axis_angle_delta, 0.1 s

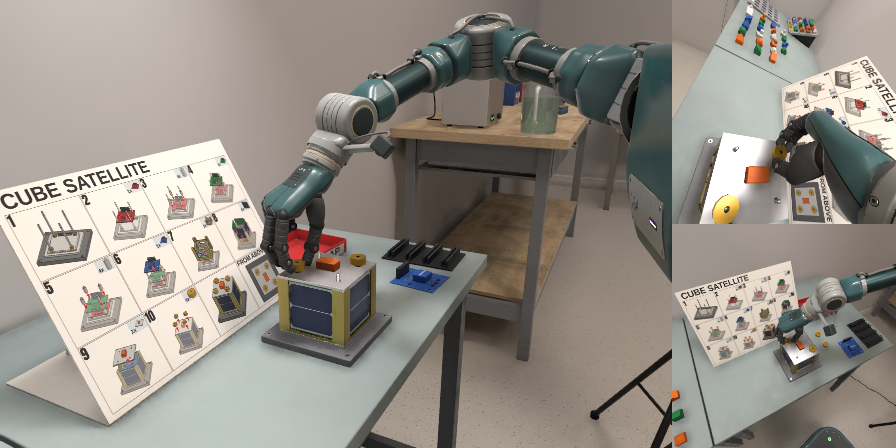R 526 -74 124, 1 0 -100, 58 81 0, 16, tips 17 32 124, 24 65 125, 6 63 125, -10 43 56, -22 42 51. Base. Camera 269 620 420, 26 -91 -31, -96 -27 -1

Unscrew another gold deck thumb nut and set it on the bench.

position: 0.1 -0.1 0.0; rotation: 0.00 0.00 1.00 17.0; gripper: 0.2; thumb: 0.0 1.1 -0.4; index: -0.1 -0.7 -0.2; middle: 0.0 -0.5 -0.2; ring: 0.0 0.0 0.0; little: 0.1 -0.1 0.1
base: 0.0 0.0 0.0
